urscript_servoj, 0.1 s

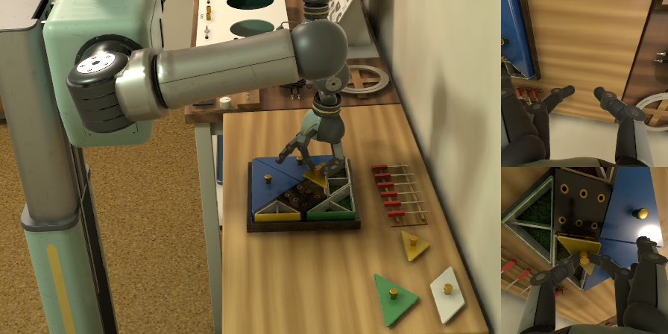R joints 101 5 -113 96 -63 14 34, 450 50 84, -10 7 -99, -84 52 13, 9, tips 0 -15 144, 23 83 143, 0 12 146, -23 83 143. L joints 113 66 -115 109 -77 14 41, 475 349 154, -1 -16 -99, 3 99 -16, 29, tips 0 24 145, 23 -103 129, 0 -23 146, -23 -97 134. Torso joints 774. Camera 306 -1386 1036, 0 84 -55, 100 -3 -4
servoj([1.7700, 0.0830, -1.9655, 1.6809, -1.0946, 0.2529, 0.5873]) # right
rq_move(237) # right
set_thumb([0.000, -0.015, 0.144]) # right
set_index([0.023, 0.083, 0.143]) # right
set_middle([0.000, 0.012, 0.146]) # right
set_ring([-0.023, 0.083, 0.143]) # right
servoj([1.9650, 1.1557, -1.9995, 1.9105, -1.3497, 0.2471, 0.7137]) # left
rq_move(196) # left
set_thumb([0.000, 0.024, 0.145]) # left
set_index([0.023, -0.103, 0.129]) # left
set_middle([0.000, -0.023, 0.146]) # left
set_ring([-0.023, -0.097, 0.134]) # left
set_torso([0.774])

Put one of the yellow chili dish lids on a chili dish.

servoj([1.7744, 0.0744, -1.9675, 1.6839, -1.1002, 0.2481, 0.5880]) # right
rq_move(255) # right
set_thumb([0.000, 0.005, 0.135]) # right
set_middle([0.000, -0.015, 0.130]) # right
set_ring([-0.023, 0.082, 0.143]) # right
rq_move(195) # left
set_index([0.023, -0.102, 0.130]) # left
set_ring([-0.023, -0.101, 0.130]) # left
